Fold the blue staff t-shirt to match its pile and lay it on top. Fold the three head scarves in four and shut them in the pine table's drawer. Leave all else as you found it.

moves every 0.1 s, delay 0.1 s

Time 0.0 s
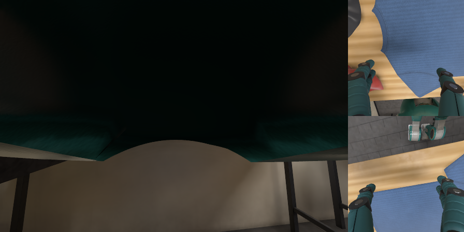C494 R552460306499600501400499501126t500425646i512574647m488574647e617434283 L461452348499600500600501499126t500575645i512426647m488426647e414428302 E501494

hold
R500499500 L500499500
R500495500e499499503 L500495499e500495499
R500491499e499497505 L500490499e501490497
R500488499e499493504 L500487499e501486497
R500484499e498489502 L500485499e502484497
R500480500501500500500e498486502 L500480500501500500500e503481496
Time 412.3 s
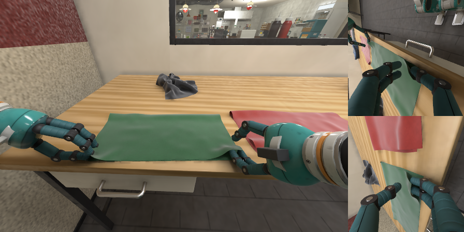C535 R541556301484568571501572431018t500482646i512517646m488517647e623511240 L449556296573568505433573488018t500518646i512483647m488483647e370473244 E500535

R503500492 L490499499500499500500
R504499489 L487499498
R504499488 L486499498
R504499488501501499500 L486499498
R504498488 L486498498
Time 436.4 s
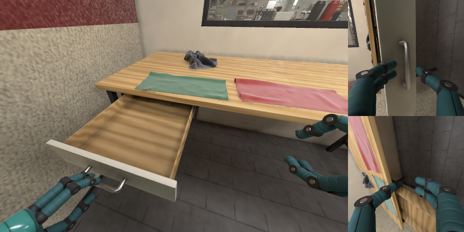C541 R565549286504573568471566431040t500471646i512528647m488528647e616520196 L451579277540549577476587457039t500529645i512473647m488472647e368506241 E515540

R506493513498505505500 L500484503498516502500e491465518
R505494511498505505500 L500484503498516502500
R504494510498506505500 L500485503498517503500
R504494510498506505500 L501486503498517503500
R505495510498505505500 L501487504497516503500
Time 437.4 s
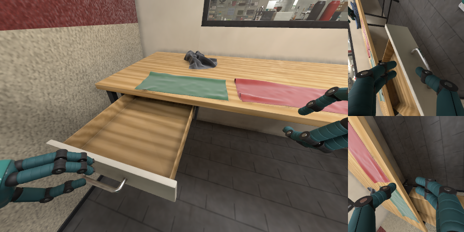C541 R570542299504580560442551436040t500471646i512528647m488528647e612521209 L452564279569560540446580473039t500529645i512472647m488472647e362473253 E515540

R504494512496514508500 L508490508498501504500
R504494513496514508500 L510491509498501504500
R503495513496514508500 L511491511498501504500
R503495512497514508500 L513491512497502504500
R503495512497514507500 L514492512497502504500
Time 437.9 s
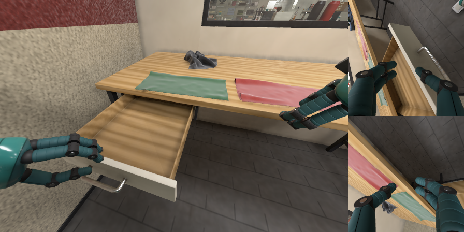C541 R572539305506585553420535452040t500471646i512528647m488528647e607522219 L457558284565567536440574471040t500529645i512472647m488472647e365468259 E515540

R503495512496514507500e487502518 L514492512498501504500
R503495512496514508500 L515492513498501504500
R503496512497514508500 L515493513498501504500
R502496511497514508500 L516493513498501504500
R502496510496514508500 L516492513498501504500
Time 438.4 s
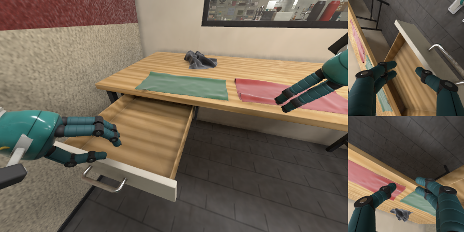C541 R574537312506589545405519474040t500471646i512528647m488528647e601523228 L465554290561573531433568470040t500529645i512472647m488472647e371465270 E515540

R502496510496514508500e495494515 L516492513497501504500e519489524
R502496510497514507500e501490513 L516492512497500504500
R502497509497514506500e503488512 L517492511497498504500
R502497509497513505500e504487511 L517492510495493503500
R501498508498512503500e505487511 L517492510493488502500
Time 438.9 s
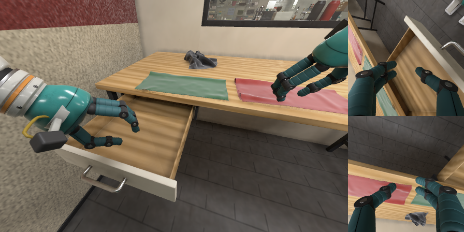C541 R575535317504593538400504500040t500471646i512528647m488528647e599519236 L474550297555579527428562467040t500529645i512472647m488472647e381460282 E515540

R501497508498512502500e504486511 L518492510493485501500
R500497508498512502500e503486511 L518492509493485501500
R501497508498513501500e503485511 L519491510493485502500
R501499508498513502500e502486511 L520492509492485502500
R500497508498512502500e502486511 L521492509492485501500
